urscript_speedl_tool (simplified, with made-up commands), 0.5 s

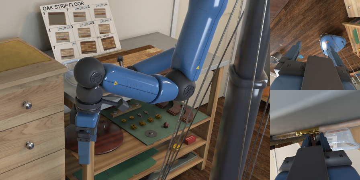R -70 802 1655, -45 53 72, -85 1 -53, 35. L -85 618 860, 0 100 0, 7 0 100, 94. Base. Camera 1626, 3 45 89, 100 -7 0

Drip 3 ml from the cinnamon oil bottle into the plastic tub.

right: speedl(in_tool([-0.076, 0.002, -0.045, 0.00, 0.00, 0.01]), a=5)
right: rq_move(185)
left: speedl(in_tool([0.000, 0.000, 0.000, 0.00, 0.00, 0.00]), a=5)
left: rq_move(0)
set_base([0.000, 0.000, 0.000])
